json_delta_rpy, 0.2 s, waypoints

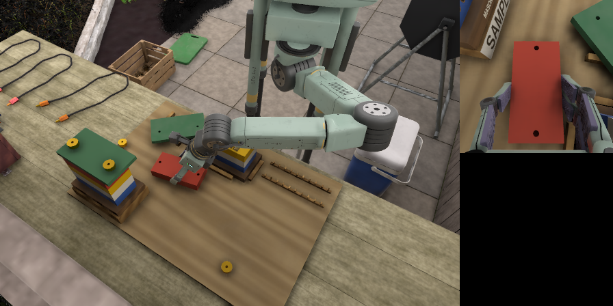R 583 -276 44, -7 -49 -87, -99 15 0, 74. Base. Camera 1076 -22 824, -59 -13 -80, -21 98 0

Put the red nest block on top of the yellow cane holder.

{"arm": {"position": {"x": -4.0, "y": 8.1, "z": 29.1}, "rotation": {"roll": 0.0, "pitch": 0.0, "yaw": -0.8}, "grip": 0.54}, "base": {"forward": -0.1, "left": -0.1, "turn_left": 0.0}}
